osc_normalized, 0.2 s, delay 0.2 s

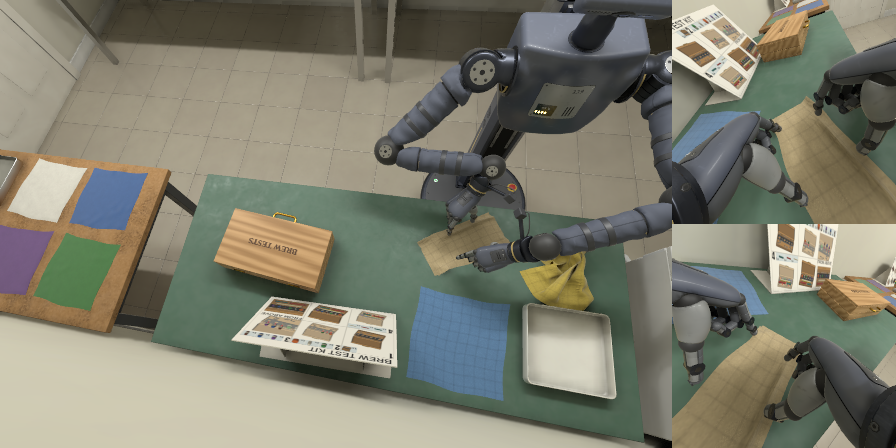R 405 -184 862, 24 17 -96, 60 -80 1, 51, tips 15 1 125, 15 92 126, 6 44 74, -10 40 66, -21 39 59. L 490 -134 863, -27 -12 -96, -42 91 0, 71, tips 15 12 123, 15 -104 124, 6 -44 76, -10 -40 68, -21 -38 65. Base. Camera 843 -423 1960, -33 -15 -93, -16 98 -10

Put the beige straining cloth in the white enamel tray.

[0.001, -0.001, -0.032, 0.000, 0.000, 0.000, -0.07, 0.000, 0.000, 0.000, 0.000, 0.000, 0.000, 0.000, 0.000, 0.000, 0.000, 0.000, 0.000, 0.000, 0.000, 0.000, 0.001, -0.001, -0.032, 0.000, 0.000, 0.000, -0.09, 0.000, -0.064, 0.000, 0.000, 0.050, 0.000, 0.000, 0.000, 0.000, 0.000, 0.000, 0.000, 0.000, 0.000, 0.000, 0.000, 0.000, 0.000]
